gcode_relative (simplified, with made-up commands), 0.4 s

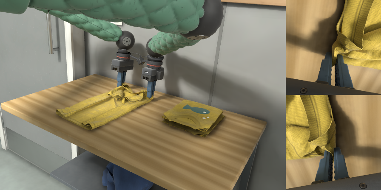R 920 -85 850, -12 0 -99, 99 1 -12, 6. L 930 89 851, -12 0 -99, -99 0 12, 8. Base. Camera -13 -658 1283, 78 51 -37, 56 -82 5

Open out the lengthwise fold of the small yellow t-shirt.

T1 G91 G1 X3.9 Y-0.2 Z-4.3 A0.0 B0.2 C0.0 S20.9
T2 G91 G1 X3.2 Y0.1 Z-4.6 A0.0 B0.0 C0.0 S7.8
